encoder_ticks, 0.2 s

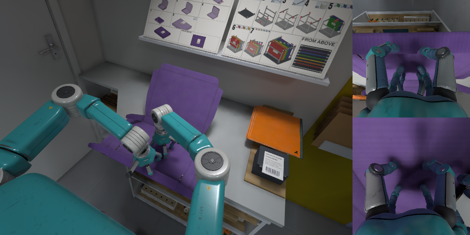R joints 103 15 -82 60 99 -84 -71, 522 31 15, 0 0 -100, -71 70 0, 66, tips 0 -40 123, 38 0 123, 0 39 123, -42 0 123. L joints 102 35 -80 113 81 -85 54, 420 34 38, 28 0 -96, -67 71 -20, 49, tips 0 31 122, 39 0 122, 0 -32 123, -32 0 123. Torso joints 271. Base. Camera 78 -230 678, 68 31 -67, 46 -89 6
3220,2223,1117,2727,3175,1087,1238,66,0,-40,123,38,0,123,0,39,123,-42,0,123,3213,2447,1140,3329,2970,1084,2668,49,0,31,122,39,0,122,0,-32,123,-32,0,123,271,0,0,2048

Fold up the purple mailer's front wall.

3218,2224,1116,2740,3172,1087,1247,69,0,-41,123,43,0,125,0,42,125,-41,0,124,3228,2441,1127,3376,2918,1067,2742,62,0,39,123,36,0,123,0,-36,123,-36,0,123,270,0,0,2048
